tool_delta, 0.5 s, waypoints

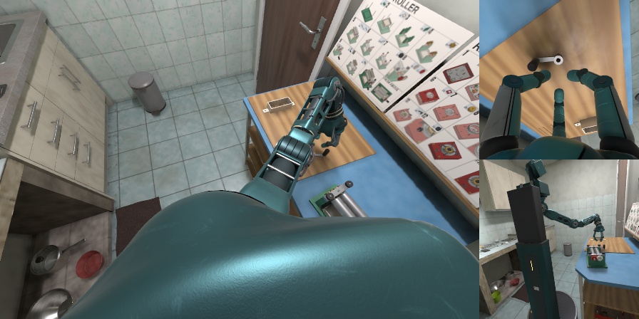R 330 614 416, 0 100 0, -79 0 62, 32, tips 0 -25 153, 21 12 152, -21 12 152. Base. Camera 712, 0 88 47, 100 0 0

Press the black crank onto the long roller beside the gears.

R512492553t500501499i500500500m499500500 B500500501
